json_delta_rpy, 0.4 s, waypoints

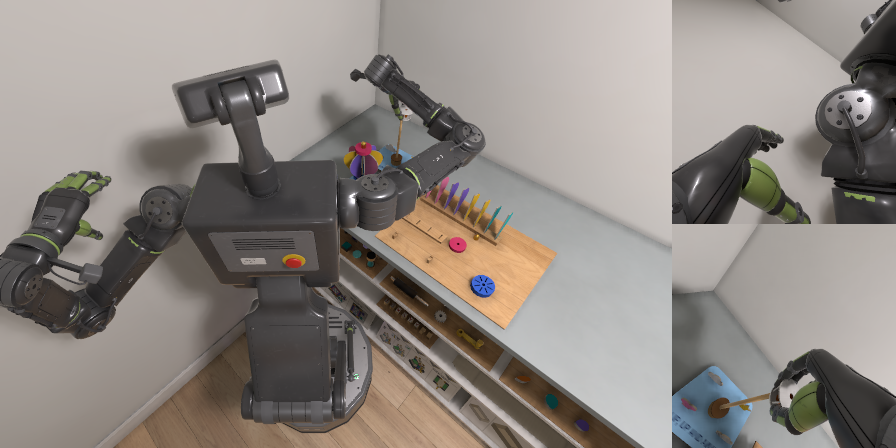R 517 -352 231, -7 -25 -97, 81 -58 9, 19, tips 15 26 124, 24 59 125, 6 62 125, -10 43 56, -22 42 51. L 9 343 374, 69 14 -71, -73 17 -66, 96, tips 15 12 123, 21 -106 124, 4 -106 125, -13 -107 122, -28 -104 102. Base. Camera -441 -162 879, 61 3 -79, 0 -100 -4

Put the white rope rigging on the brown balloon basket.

{"right": {"position": {"x": 6.6, "y": 9.4, "z": -6.1}, "rotation": {"roll": 0.0, "pitch": 0.0, "yaw": 0.1}, "grip": 0.05, "thumb": {"thumb_x": 1.1, "thumb_y": 8.4, "thumb_z": -1.4}, "index": {"index_x": -1.3, "index_y": -6.7, "index_z": -2.1}, "middle": {"middle_x": 0.0, "middle_y": -4.6, "middle_z": -1.9}, "ring": {"ring_x": -0.1, "ring_y": 0.2, "ring_z": -0.1}, "little": {"little_x": 0.4, "little_y": 0.0, "little_z": -0.1}}, "left": {"position": {"x": -0.2, "y": 0.1, "z": -0.3}, "rotation": {"roll": 0.2, "pitch": 0.5, "yaw": -0.2}}, "base": {"forward": -0.1, "left": -0.1, "turn_left": 0.0}}
